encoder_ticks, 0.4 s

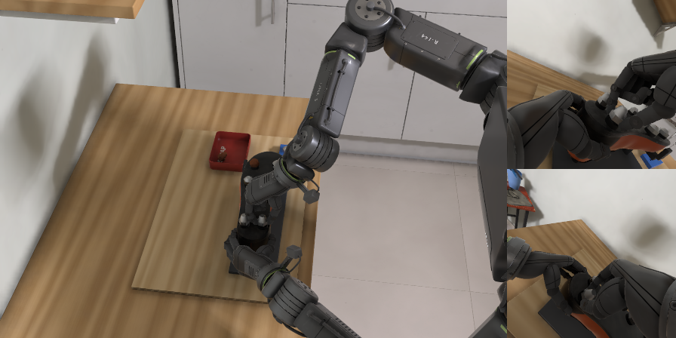R joints 105 30 -119 113 53 -59 91, 516 -63 151, -2 0 -100, 99 13 -2, 5, tips 13 27 104, 13 52 105, 6 37 54, -8 33 49, -18 33 44. L joints 18 14 -33 93 62 -29 40, 532 -58 107, -1 -97 -26, -100 1 0, 59, tips 13 -5 105, 17 -77 105, 3 -76 105, -11 -74 102, -23 -73 92. Torso joints 715. Base. Camera 408 816 1118, 10 -72 -68, -99 -14 0
3239,2390,691,3335,2654,1372,3086,5,13,27,104,13,52,105,6,37,54,-8,33,49,-18,33,44,2252,2208,1668,3109,2749,1718,2509,59,13,-5,105,17,-77,105,3,-76,105,-11,-74,102,-23,-73,92,715,0,0,2048

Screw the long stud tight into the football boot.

3309,2134,603,3158,2980,1120,3630,0,15,44,98,16,35,98,6,38,52,-8,34,48,-18,34,43,2253,2207,1668,3110,2747,1717,2511,44,13,-36,100,17,-61,105,4,-66,104,-10,-69,102,-24,-74,92,714,0,0,2048
